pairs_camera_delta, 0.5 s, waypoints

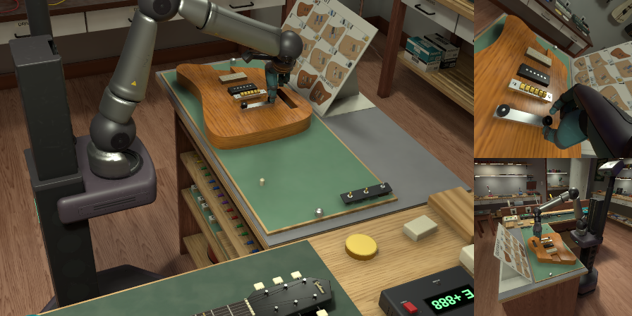R 100 -182 1781, -2 81 58, -11 -58 81, 12, tips 15 28 124, 15 67 126, 7 43 74, -10 40 66, -21 39 59. Base. Camera 1831, 2 -81 -58

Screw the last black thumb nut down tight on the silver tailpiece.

position x=-1 y=+4 z=+1 rotation rx=+1.6 ry=-54.6 rz=-37.5 grip=+1 thumb thumb_x=+0 thumb_y=+1 thumb_z=+0 index index_x=+0 index_y=+0 index_z=+0 middle middle_x=+0 middle_y=+0 middle_z=+0 ring ring_x=+0 ring_y=+0 ring_z=+0 little little_x=+0 little_y=+0 little_z=-1 | base forward=+0 left=+0 turn_left=+0.0
